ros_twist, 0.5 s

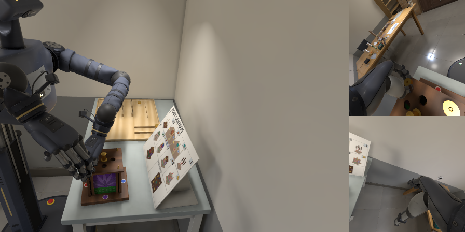R 399 -420 417, 0 0 -100, 97 -26 0, 96, tips 15 -12 123, 21 106 124, 4 106 125, -13 107 122, -28 104 102. L 348 -176 171, 0 0 -100, 37 93 0, 17, tips 17 -32 124, 23 -62 125, 6 -64 125, -10 -41 58, -21 -40 52. Base. Camera 614 -836 817, 5 87 -50, 99 1 11

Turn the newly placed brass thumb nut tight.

right_twist: {linear: {x: 0.000, y: 0.000, z: 0.000}, angular: {x: 0.00, y: 0.00, z: 0.00}}
right_gripper: {position: 0.096}
right_thumb: {thumb_x: 0.000, thumb_y: 0.000, thumb_z: 0.000}
right_index: {index_x: 0.000, index_y: 0.000, index_z: 0.000}
right_middle: {middle_x: 0.000, middle_y: 0.000, middle_z: 0.000}
right_ring: {ring_x: 0.000, ring_y: 0.000, ring_z: 0.000}
right_little: {little_x: 0.000, little_y: 0.000, little_z: 0.000}
left_twist: {linear: {x: 0.000, y: 0.000, z: 0.000}, angular: {x: 0.00, y: 0.00, z: -1.78}}
left_gripper: {position: 0.001}
left_thumb: {thumb_x: 0.000, thumb_y: 0.009, thumb_z: 0.003}
left_index: {index_x: 0.001, index_y: -0.004, index_z: 0.001}
left_middle: {middle_x: 0.000, middle_y: -0.003, middle_z: 0.002}
left_ring: {ring_x: -0.001, ring_y: -0.004, ring_z: -0.005}
left_little: {little_x: 0.000, little_y: -0.001, little_z: -0.002}
cmd_vel: {linear: {x: 0.000, y: 0.000}, angular: {z: 0.000}}
